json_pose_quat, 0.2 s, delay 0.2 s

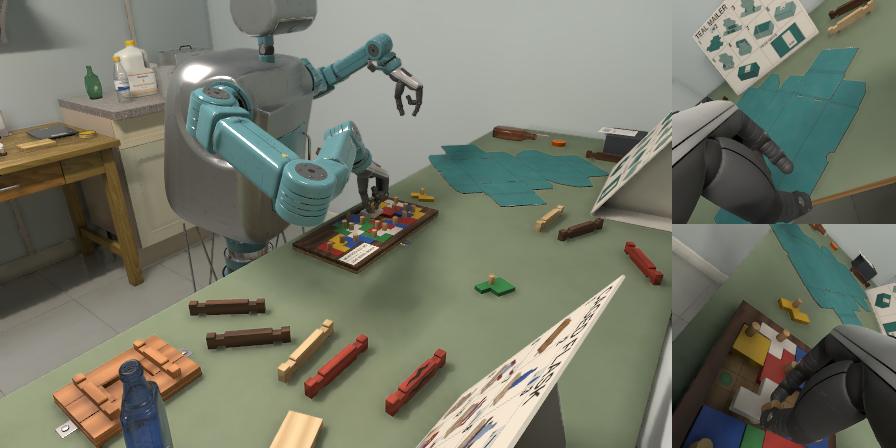R 380 -3 830, 0 -1 -100, 55 84 -1, 2, tips 15 34 125, 16 58 125, 7 44 69. L 380 439 974, 0 0 -100, -100 0 0, 12, tips 15 -27 125, 15 -66 126, 6 -44 74. Base. Camera 657 -1071 1310, -30 85 -43, 95 32 -3
{"right": {"position": [0.380, -0.003, 0.830], "rotation": [0.002, 0.286, 0.958, -0.004], "gripper": 0.002, "thumb": [0.015, 0.034, 0.125], "index": [0.016, 0.058, 0.125], "middle": [0.007, 0.044, 0.069]}, "left": {"position": [0.380, 0.439, 0.974], "rotation": [0.000, 0.707, -0.707, 0.000], "gripper": 0.012, "thumb": [0.015, -0.027, 0.125], "index": [0.015, -0.066, 0.126], "middle": [0.006, -0.044, 0.074]}, "base": [0.000, 0.000, 0.000]}

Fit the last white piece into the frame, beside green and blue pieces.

{"right": {"position": [0.380, -0.004, 0.822], "rotation": [-0.001, 0.282, 0.959, -0.013], "gripper": 0.000, "thumb": [0.016, 0.038, 0.124], "index": [0.016, 0.053, 0.124], "middle": [0.007, 0.044, 0.070]}, "left": {"position": [0.381, 0.440, 0.974], "gripper": 0.013, "index": [0.015, -0.066, 0.125], "middle": [0.007, -0.044, 0.075]}}
